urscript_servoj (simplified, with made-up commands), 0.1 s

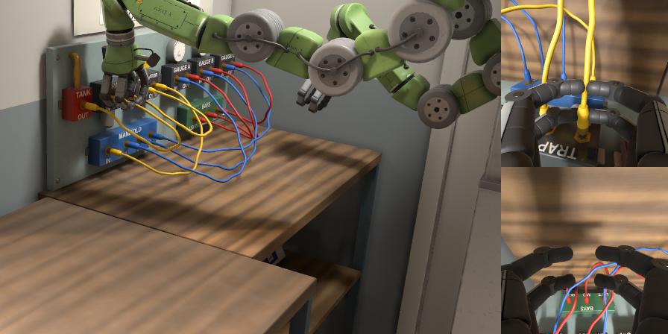R joints 0 -46 86 90 59 -147 -31, 430 -200 139, 31 0 -95, 0 100 0, 23, tips 19 -19 131, 18 19 131, -18 19 130, -18 -19 131. L joints 10 58 33 14 64 -136 -45, 685 249 178, -1 -21 -98, 0 98 -21, 0, tips 18 8 129, 18 -7 129, -18 -13 128, -18 10 128. Torso joints 696. Base. Camera -220 1525 589, 40 -86 -32, -89 -45 9
right: servoj([0.0066, -0.8076, 1.5059, 1.5744, 1.0353, -2.5645, -0.5380])
right: rq_move(209)
right: set_thumb([0.019, -0.019, 0.131])
right: set_index([0.018, 0.019, 0.131])
right: set_middle([-0.018, 0.019, 0.130])
right: set_ring([-0.018, -0.019, 0.131])
left: servoj([0.1680, 1.0088, 0.5795, 0.2458, 1.1086, -2.3810, -0.7862])
left: rq_move(255)
left: set_thumb([0.018, 0.008, 0.129])
left: set_index([0.018, -0.007, 0.129])
left: set_middle([-0.018, -0.013, 0.128])
left: set_ring([-0.018, 0.010, 0.128])
set_torso([0.696])
set_base([0.000, 0.000, 0.0000])

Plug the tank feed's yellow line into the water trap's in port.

right: servoj([0.0066, -0.8048, 1.5052, 1.5714, 1.0350, -2.5640, -0.5384])
right: set_thumb([0.019, -0.020, 0.131])
right: set_index([0.018, 0.020, 0.130])
left: servoj([0.1667, 1.0346, 0.5436, 0.2490, 1.0982, -2.3668, -0.7964])
left: set_thumb([0.018, -0.010, 0.115])
left: set_index([0.018, 0.020, 0.107])
left: set_middle([-0.018, 0.014, 0.109])
left: set_ring([-0.018, -0.015, 0.109])
set_base([0.000, 0.000, -0.0006])
